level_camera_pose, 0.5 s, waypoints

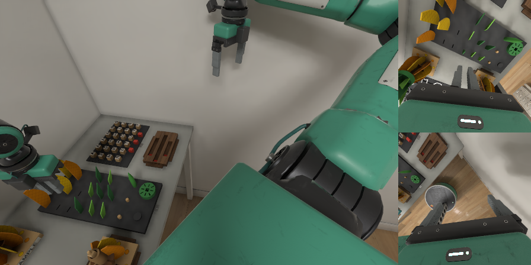R 92 253 546, 0 100 0, 67 0 74, 110. L -402 466 238, 1 100 -1, 100 -1 10, 13. Base. Camera 655, 0 71 70, 100 0 0
R523563387500600500567500574110 L399616309501600499600499510013 B500500500

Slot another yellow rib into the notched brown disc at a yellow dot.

L378626330500600500598500482013
